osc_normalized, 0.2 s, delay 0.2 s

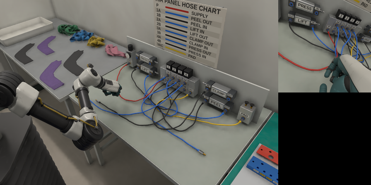R 405 -477 80, 21 6 -98, 26 -97 -1, 7, tips 18 31 107, 18 63 108, 6 44 74, -10 40 66, -22 39 59. Base. Camera -560 -628 854, 78 0 -63, -6 -100 -7

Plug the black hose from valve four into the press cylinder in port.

[0.045, 0.160, -0.088, -0.011, 0.008, 0.170, 0.85, 0.000, 0.000, 0.000, 0.000, 0.000, 0.000, 0.000, 0.000, 0.000, 0.000, 0.000, 0.000, 0.000, 0.000, 0.000, 0.000, 0.000, 0.000]
